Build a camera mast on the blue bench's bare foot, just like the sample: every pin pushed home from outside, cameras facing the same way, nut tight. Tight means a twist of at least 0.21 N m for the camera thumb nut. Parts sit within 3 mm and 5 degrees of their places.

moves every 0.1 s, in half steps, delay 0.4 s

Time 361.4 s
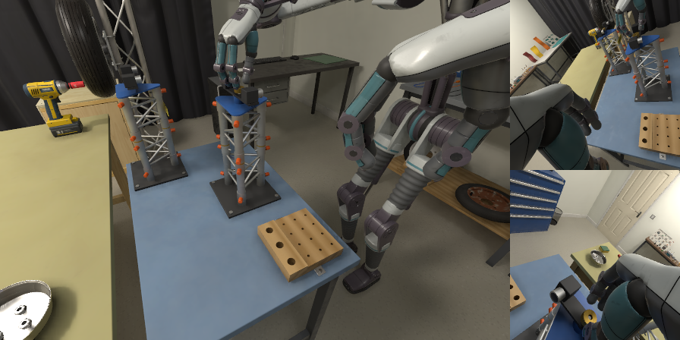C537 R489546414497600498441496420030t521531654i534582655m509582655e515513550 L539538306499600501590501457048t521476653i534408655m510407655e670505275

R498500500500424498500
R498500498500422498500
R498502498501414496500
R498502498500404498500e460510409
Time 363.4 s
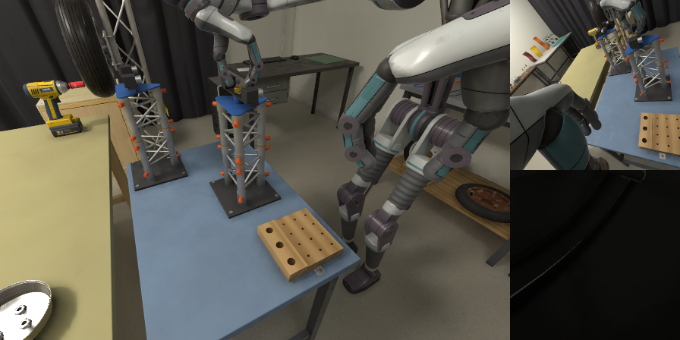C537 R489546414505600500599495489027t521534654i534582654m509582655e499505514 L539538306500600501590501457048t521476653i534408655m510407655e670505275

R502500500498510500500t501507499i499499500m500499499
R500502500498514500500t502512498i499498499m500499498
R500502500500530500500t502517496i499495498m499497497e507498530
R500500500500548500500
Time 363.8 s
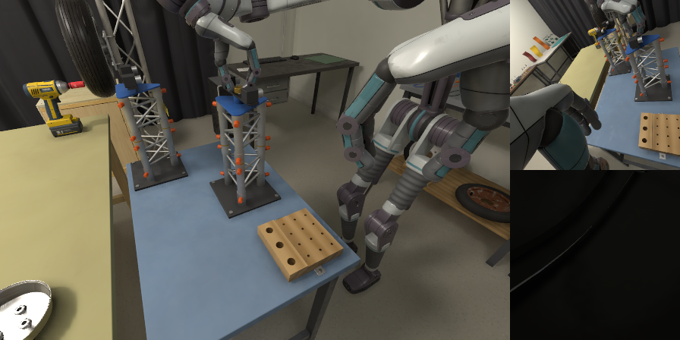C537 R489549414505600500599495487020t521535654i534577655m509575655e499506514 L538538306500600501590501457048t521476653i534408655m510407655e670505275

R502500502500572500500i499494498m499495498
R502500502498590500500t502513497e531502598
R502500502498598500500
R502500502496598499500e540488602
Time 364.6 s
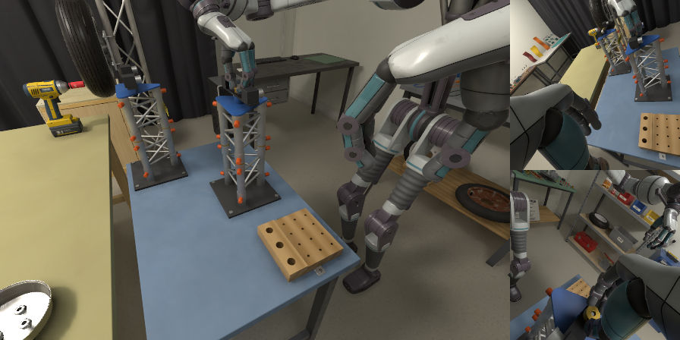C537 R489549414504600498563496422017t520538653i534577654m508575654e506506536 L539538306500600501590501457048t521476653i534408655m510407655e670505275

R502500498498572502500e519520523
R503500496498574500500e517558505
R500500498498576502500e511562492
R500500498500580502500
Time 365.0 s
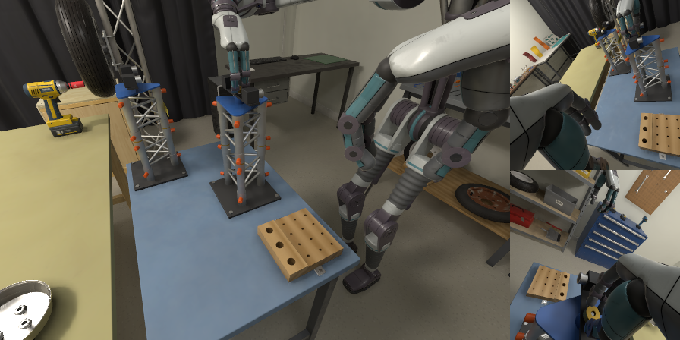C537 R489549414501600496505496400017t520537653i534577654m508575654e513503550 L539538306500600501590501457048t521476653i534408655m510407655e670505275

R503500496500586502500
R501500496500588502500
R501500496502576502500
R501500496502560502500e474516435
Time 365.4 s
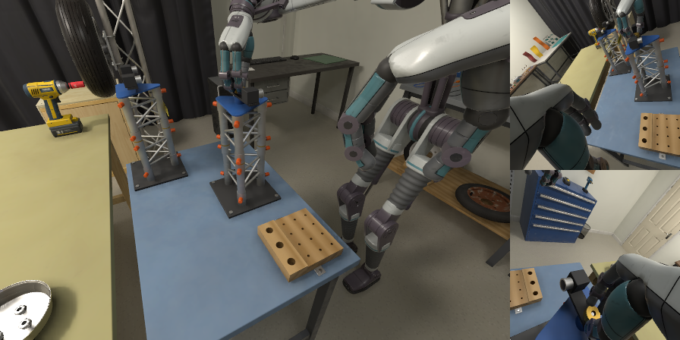C537 R489549414499600496452496413017t520538653i534577654m508575654e516511552 L539538306500600501590501457048t521476653i534408655m510407655e670505275

R501500496502536502500
hold
hold
hold
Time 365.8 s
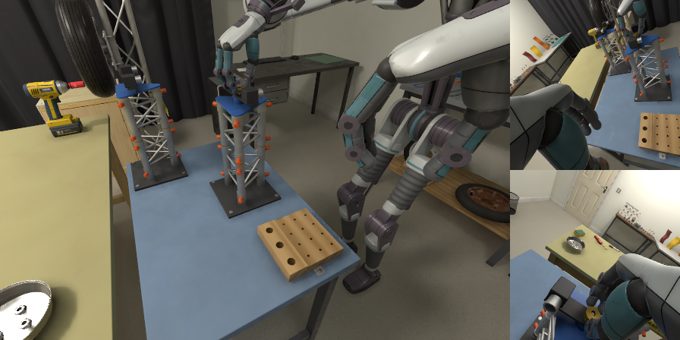C537 R489549414497600497410496457017t520538653i534577654m508575654e512518542 L539538306500600501590501457048t521476653i534408655m510407655e670505275

hold
hold
hold
hold
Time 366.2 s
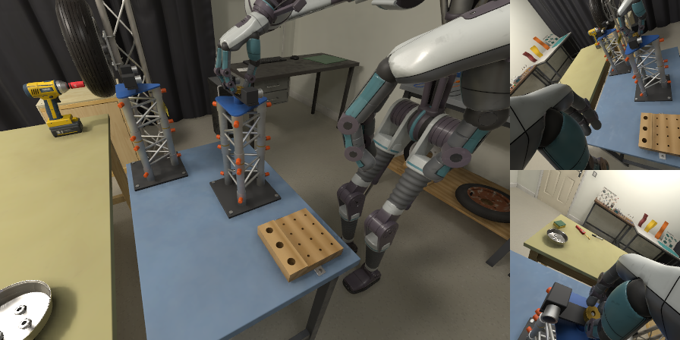C537 R489549414496600498404495471017t520538653i534577654m508575654e510519537 L539538306500600501590501457048t521476653i534408655m510407655e670505275

hold
hold
hold
Rt504513497i499493498
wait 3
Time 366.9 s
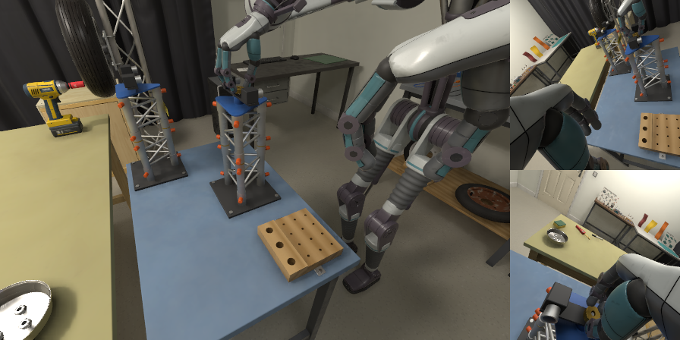C537 R489549414496600498404495471017t520538653i534577654m508575654e510518537 L539538306500600501590501457048t521476653i534408655m510407655e670505275

hold
hold
hold
hold
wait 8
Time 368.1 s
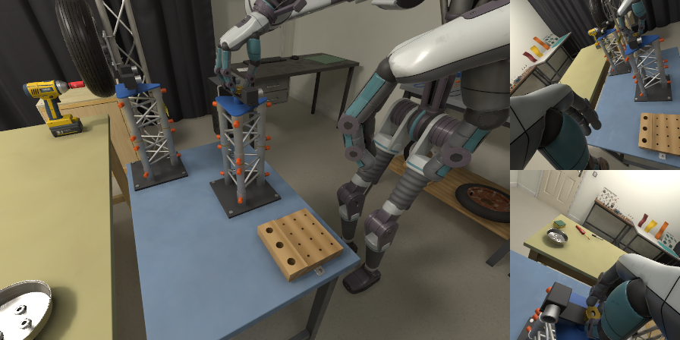C537 R489549414496600498404495471017t520538653i534577654m508575654e510518537 L539538306500600501590501457048t521476653i534408655m510407655e670505275

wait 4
Rt502507498i499496499m500498499
R499498496t500501500i500499500m500499500
R499494496t500499500i500501500m500501500
R498488498
R500484498t501500500i500502500m500502500
R500482498500498500500t501500500i500502500
R500488500500480500500t501497500i500505500m500505500
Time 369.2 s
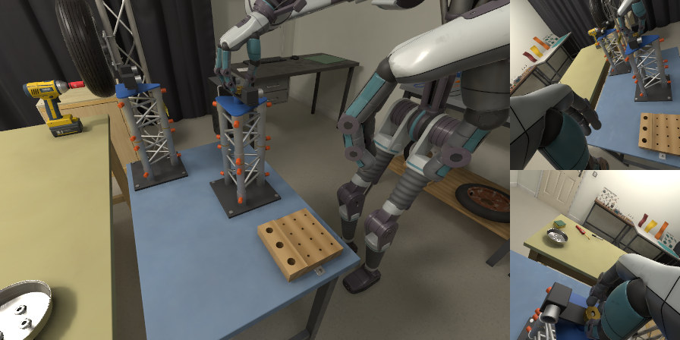C537 R489549414496600498404495471019t520537653i534577655m508575654e510518536 L539538306500600501590501457048t521476653i534408655m510407655e670505275

R500496500500456500500i500503500m500505500
R500502502500432500500t501498500
R499502504500416500500i500501500e529472572
R499500504498414500500t501501500m501501500e522454562
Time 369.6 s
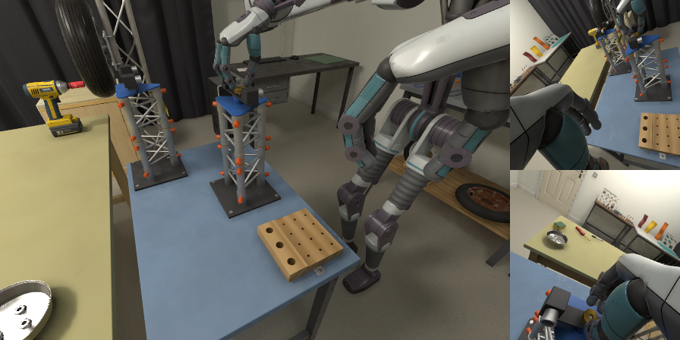C537 R489546414496600498405495470022t520535654i534579655m508577654e509517536 L539538306500600501590501457048t521476653i534408655m510407655e670505275

R498498500496418497500e510430548
R498498500496422497500e499418530
R496498499496428497500e494438513
R496500501498432498500
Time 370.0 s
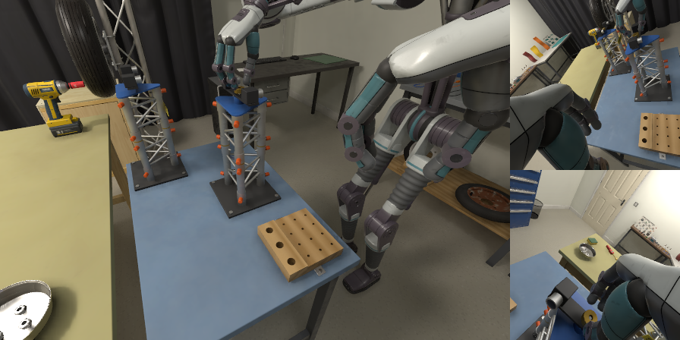C537 R489546414497600498428496430028t521533654i534582654m508581655e513513547 L539538306500600501590501457048t521476653i534408655m510407655e670505275

R496498501498432498500
R498498502498426498500
R500502500500422498500
R498502498500416498500e469516430
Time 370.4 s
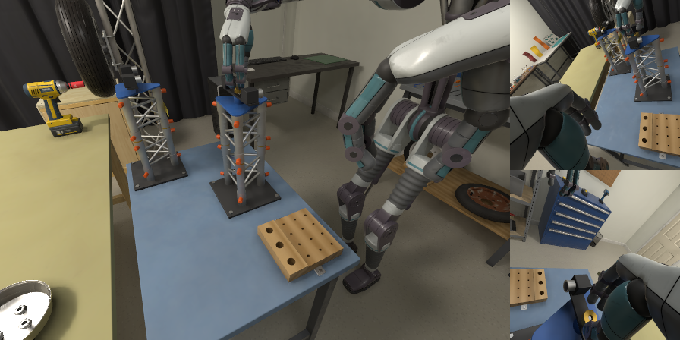C537 R490546414499600496479496402028t521534654i534582654m509582655e514499553 L539538306500600501590501457048t521476653i534408655m510407655e670506275

R498502498500406498500
R498500498502400498500
R500504498504396499500e458502386
R501500496504406499500
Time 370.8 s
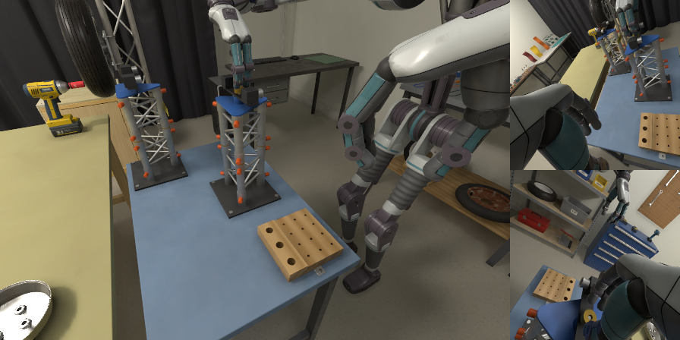C537 R489546414501600495533495406028t521534654i534582654m509582655e510501546 L539538306500600501590501457048t521476653i534408655m510407655e670505275

R500498498504426499500
R500498500504452499500
R502500500504478501500
hold
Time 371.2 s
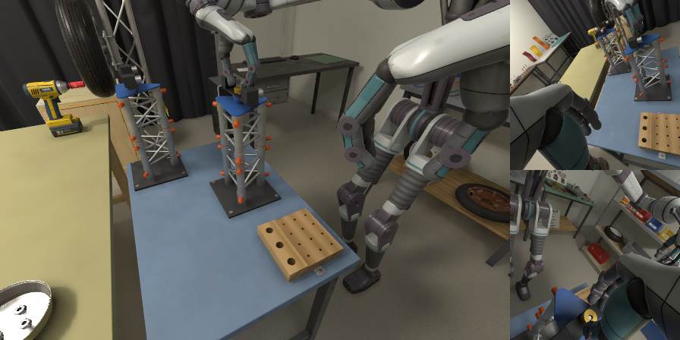C537 R489546414504600496588495453028t521534654i534582654m509582655e502504526 L539538306500600501590500457048t521476653i534408655m510407655e670506275

R500500502
hold
R498506500t500505500i500497500m500496500e500496500
R498518500t500507500i500495500m500495500e502500502
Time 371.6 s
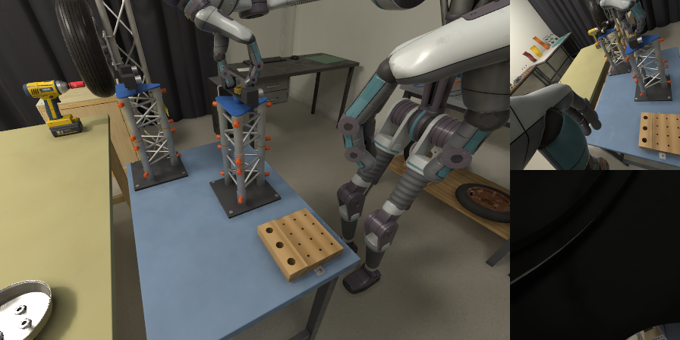C537 R489545414506600499599494489028t521534654i534582654m509582655e499503514 L539538306500600501590501457048t521476653i534408655m510407655e670505275

R500520502m500495500
R500514502i500495500m500495500
R500506500500502500500t500501499i500495500m500499500
R502504500500506500500i500495500
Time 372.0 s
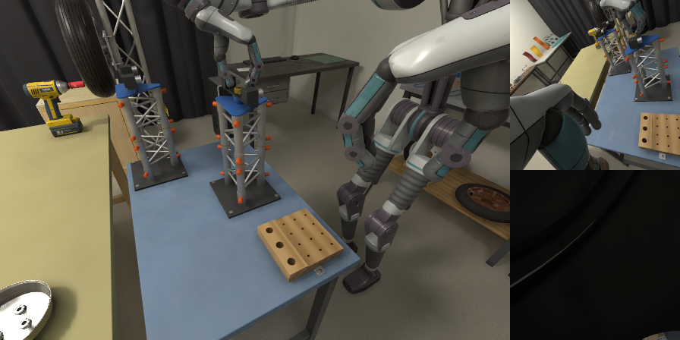C537 R489546414505600500599495489027t521534654i534582654m509581655e499503514 L539538306500600501590501457048t521476653i534408655m510407655e670505275

R502502500500508500500t500508498i500499499m499497499
R500502500498510500500t501513497i499499499m499496498
R500502500498522500500t502517496i499497498m499494498
R502502500500540498500
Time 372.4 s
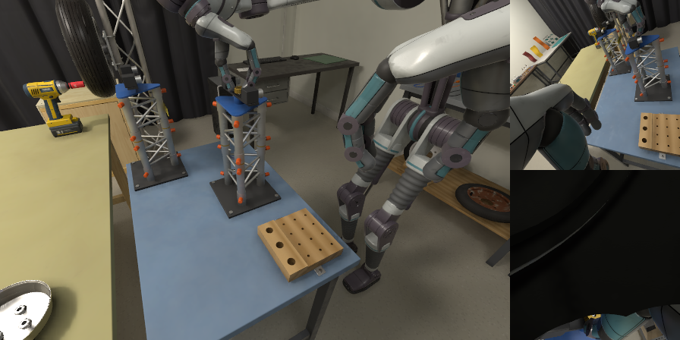C537 R489548414505600500599495488019t521537654i534576655m509577655e499504514 L539538306500600501590501457048t521476653i534408655m510407655e670505275

R502502500500560500500t502514497i499495499m500494498e518502564
R502500500500582500500
R502500502498594500500e536496603
R502502502496598499500
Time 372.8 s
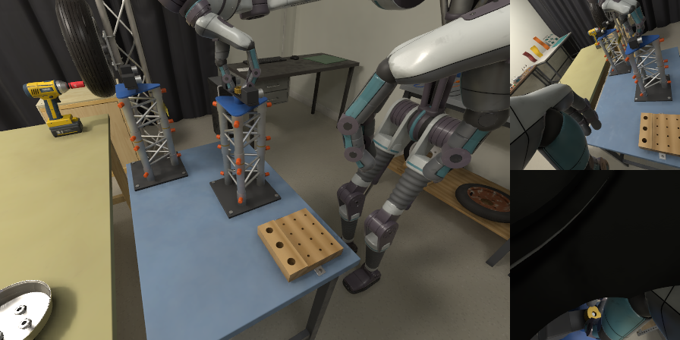C537 R489549414505600499597495478017t521539653i534576654m509577654e500504517 L538538306500600501590501457048t521476653i534408655m510407655e670505275

R500502500496594501500
R502502498496586501500e534482576
R500502498496578499500
R500500498498574500500
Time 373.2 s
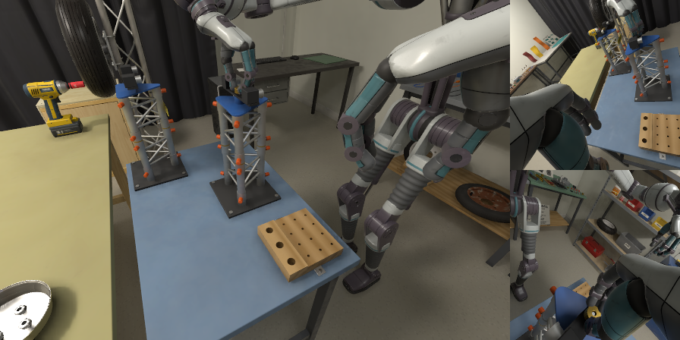C537 R489549414504600498563496423016t521539654i534577655m509576655e507503539 L539538306499600501590501457048t521476653i534408655m510407655e670505275

R500502498498570502500e519500531
R501502496498568502500e518536517
R500502498498572502500e516574499
R498502498500578502500e511594480
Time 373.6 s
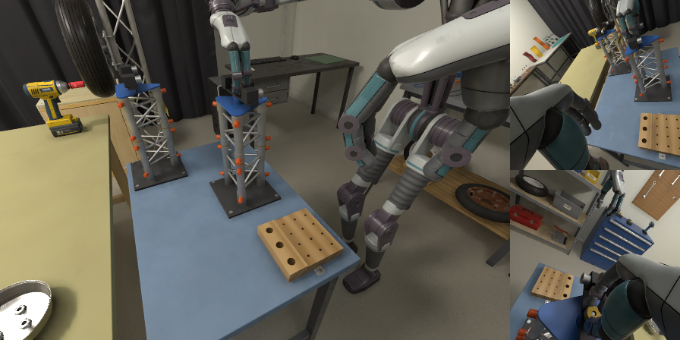C537 R489549414502600496512496401016t521539654i534576655m509576654e512500550 L539538306499600501590501457048t521476653i534408655m510407655e670505275

R498502498500584502500
R498502498502590502500
R496502497502586502500t501513496i499494498
R496502497502572502500e472520433
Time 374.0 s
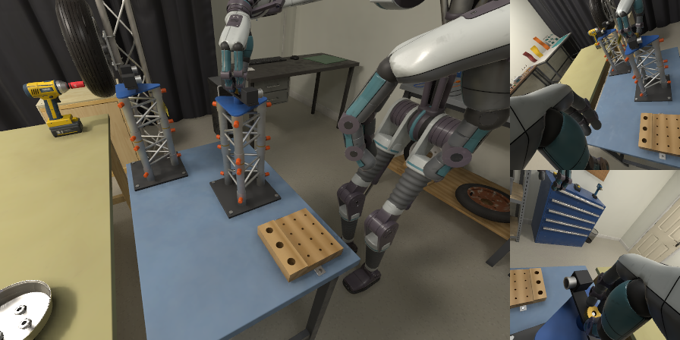C537 R489549414500600495460496409016t521539654i534576655m509576655e516507553 L539538306500600501590501457048t521476653i534408655m510407655e670505275

R498502500504550503500
R498502500504524503500
hold
hold
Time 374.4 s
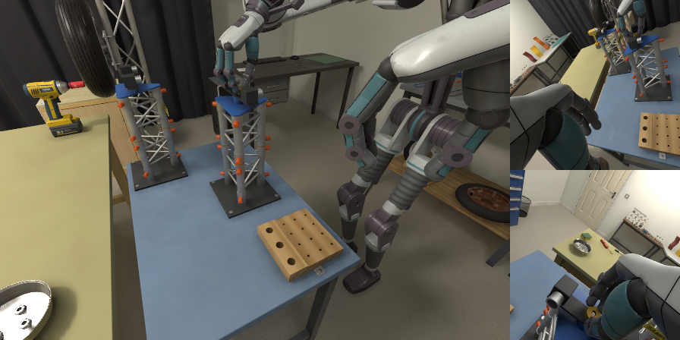C537 R489549414497600496410496457016t521539654i534576655m509576655e512520540 L539538306500600501590501457048t521476653i534408655m510407655e670505275

hold
hold
hold
hold
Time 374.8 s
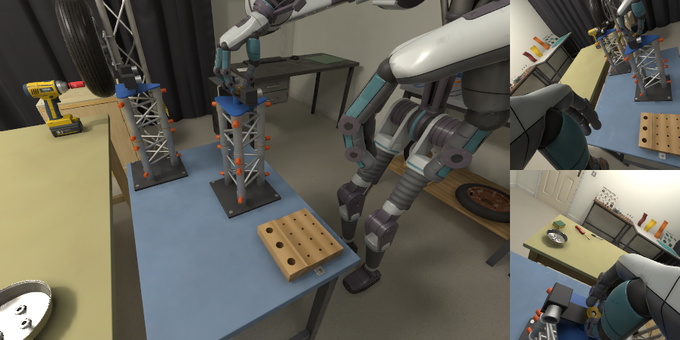C537 R489549414496600497404495472016t521539653i534576655m509576655e511520536 L539538306500600501590501457048t521476653i534408655m510407655e670505275

hold
hold
hold
hold
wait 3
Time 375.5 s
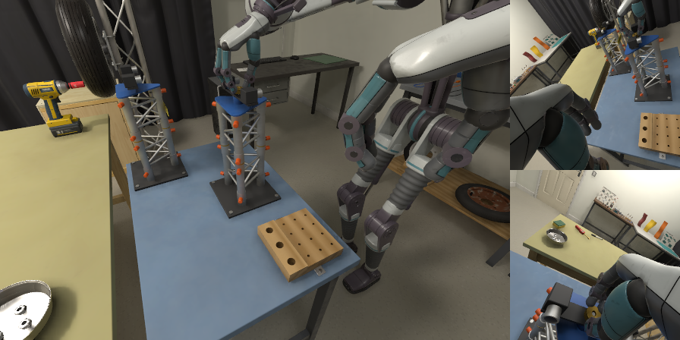C537 R489549414496600498404495472016t521539653i534576655m509576655e510520536 L539538306500600501590501457048t521476653i534408655m510407655e670505275

hold
hold
hold
hold
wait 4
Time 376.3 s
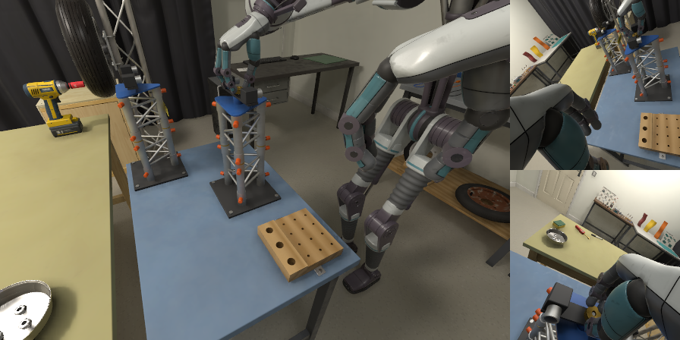C537 R489549414496600498404495472016t521539653i534576655m509576655e510520536 L539538306500600501590501457048t521476653i534408655m510407655e670505275

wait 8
Rt502513497i498494498
hold
hold
hold
hold
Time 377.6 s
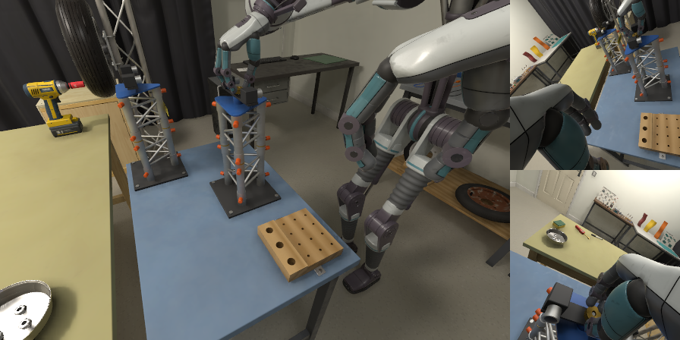C537 R489549414496600498404495472016t521539653i534576655m509576655e510520536 L539538306500600501590501457048t521476653i534408655m510407655e670505275

Rt501510498i499496499m500497499
R496500501t500503500i500499500m500499500
R496496499t500499500i500501500m500501500
R496490499
R496484501i500501500m500501500
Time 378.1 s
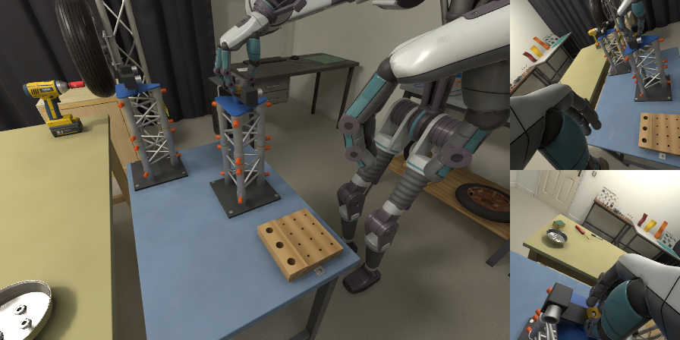C537 R489549414496600498404495472017t521539654i533576654m509576654e510520536 L539538306500600501590501457048t521476653i534408655m510407655e670505275

R498482502500496500500t500501499i500502500m500502500
R500490500500478500500t500498499i500504500m500504500e504482525
R500498500500456500500t500496500i500505500m500505500e515478547
R502500502500432500500
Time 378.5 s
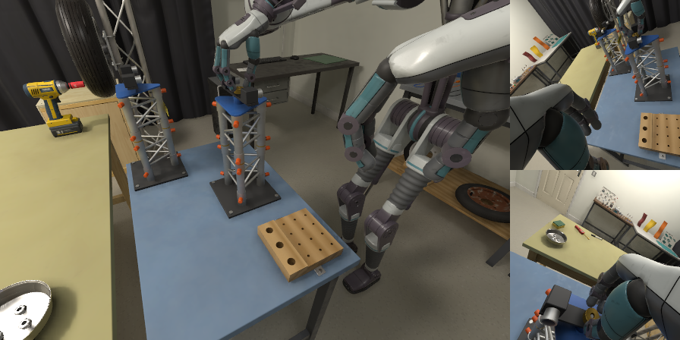C537 R488548414496600498404495472021t521535654i534577655m509577655e510520535 L539538306500600501590501457048t521476653i534408655m510407655e670505275

R502500502498414500500
R500500502498414500500e521460560
R498498502496420499500e507430546
R496498499496422497500e499414530
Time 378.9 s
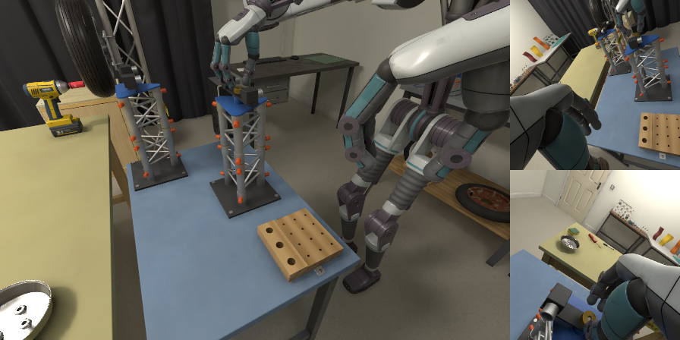C537 R488546414496600498413496450026t521534653i534581655m509581655e511516540 L539538306499600501590501457048t521476653i534408655m510407655e670505275

R496498499498426498500e494438511
R496496501498432498500
R500504502499432496500
R498500500498426498500
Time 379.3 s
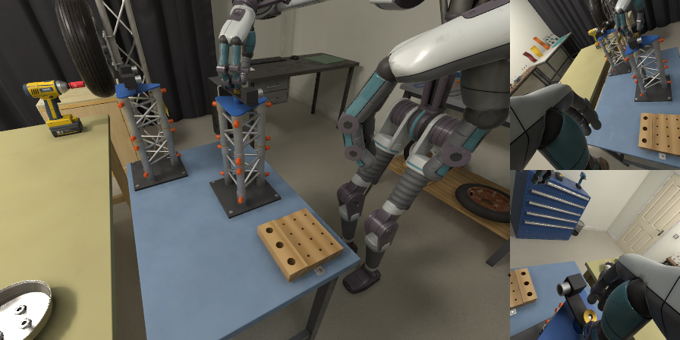C537 R489546414498600496459496409028t521533654i534582655m509582655e515507552 L539538306500600501590501457048t521476653i534408655m510407655e670505275

R496500499498422498500
R498502498500416498500e467514430
R500502498502406498500
R500500498502398498500
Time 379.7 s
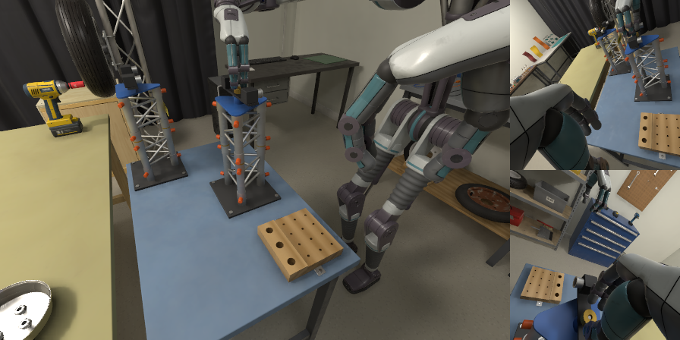C537 R489546414501600495511495401028t521533654i534582655m509582655e513500551 L539538306500600501590501457048t521476653i534408655m510407655e670505275

R500502498502396498500e460500384
R501500496504406499500
R501498496504426501500
R500500498504452501500
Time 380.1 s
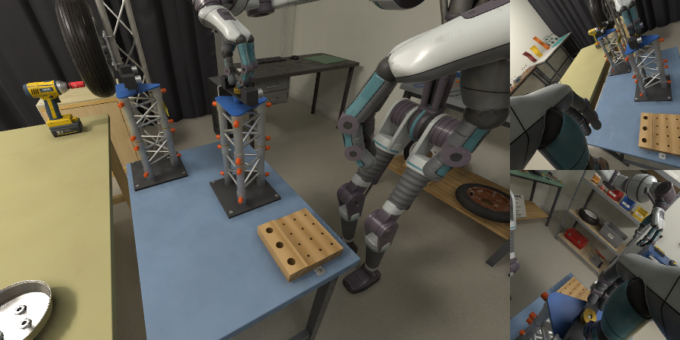C537 R489546414503600495570494429028t521533654i534582655m509582655e506504537 L539538306500600500590500457048t521476653i534408655m510407655e670505275

R500498502504478501500
hold
hold
hold
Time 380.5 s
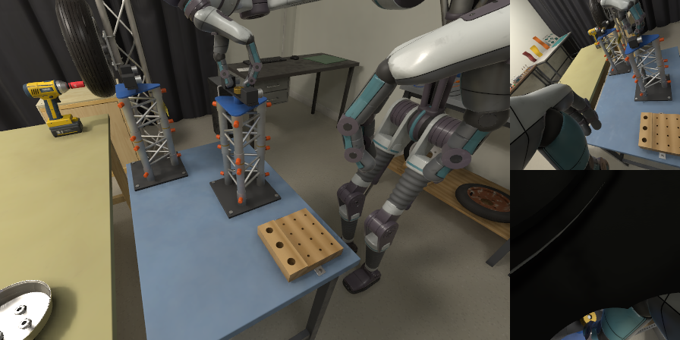C537 R488546414505600498599494484028t521533654i534582655m509582655e500504517 L539538306500600501590500457048t521476653i534408655m510407655e670505275

R502512498t500506500i500496500m500496500
R504524499t500508500i500495500m500495500
R502520498i500495500m500495500e500504500
R500508500t500502499i500495500m500494500
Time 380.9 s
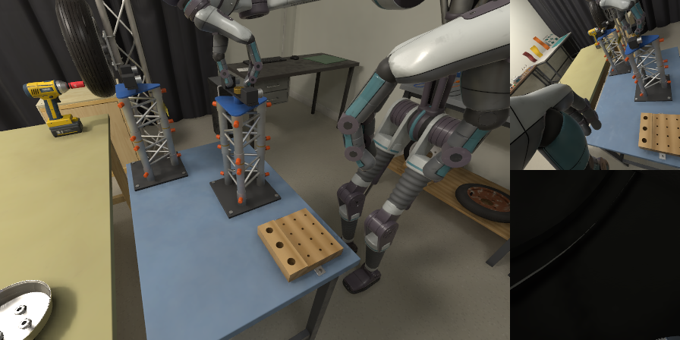C537 R488545415505600500599495489028t521533654i534582655m509582655e499504514 L539538306500600501590501457048t521476653i534408655m510407655e670505275

R502504500500504500500t501504499i500499500m500499500
R502504500500508500500t501509498i500498499m500498499
R502502500500510500500t501515497i499497499m500497498
R502502500500514498500t502517495i499495498m500495497
